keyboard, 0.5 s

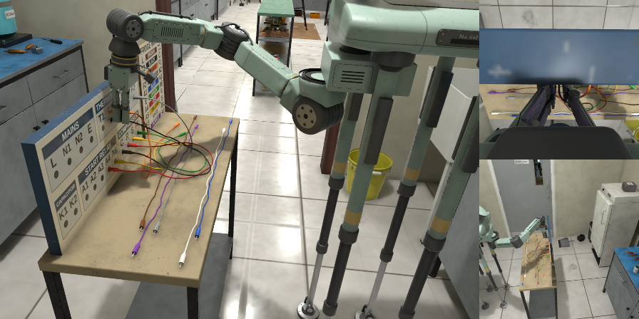R -306 424 979, -13 99 1, 10 0 100, 10. Base. Camera 1410, 2 49 87, 100 -4 0

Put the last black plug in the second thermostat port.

> d4 s1 l1 z15
